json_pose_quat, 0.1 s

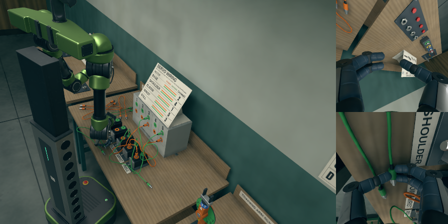R 197 -85 1, 0 -13 -99, 94 -34 4, 6, tips 0 -9 125, 12 13 130, -12 14 131. L 571 421 344, 33 41 -85, -37 88 29, 30, tips 0 24 129, 12 -23 131, -12 -23 131. Base. Camera -696 -1148 1359, 69 43 -59, 59 -80 11
{"right": {"position": [0.197, -0.085, 0.001], "rotation": [0.051, 0.816, 0.574, -0.037], "gripper": 0.006, "thumb": [0.000, -0.009, 0.125], "index": [0.012, 0.013, 0.130], "middle": [-0.012, 0.014, 0.131]}, "left": {"position": [0.571, 0.421, 0.344], "rotation": [0.203, -0.153, 0.949, 0.186], "gripper": 0.030, "thumb": [0.000, 0.024, 0.129], "index": [0.012, -0.023, 0.131], "middle": [-0.012, -0.023, 0.131]}, "base": [0.000, 0.000, 0.000]}

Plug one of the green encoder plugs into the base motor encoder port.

{"right": {"position": [0.197, -0.085, -0.001], "rotation": [0.052, 0.816, 0.575, -0.037], "gripper": 0.000, "thumb": [0.000, 0.006, 0.115], "index": [0.012, -0.002, 0.122], "middle": [-0.012, -0.003, 0.121]}, "left": {"position": [0.572, 0.421, 0.344], "rotation": [0.202, -0.153, 0.949, 0.186]}}
